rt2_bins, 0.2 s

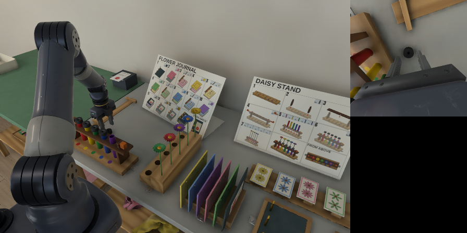R 474 303 46, 0 0 -100, 100 0 0, 44. Base. Camera -59 -439 727, 67 44 -60, 54 -84 -2

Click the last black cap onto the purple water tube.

0 128 127 121 128 128 126 152 128 128 128
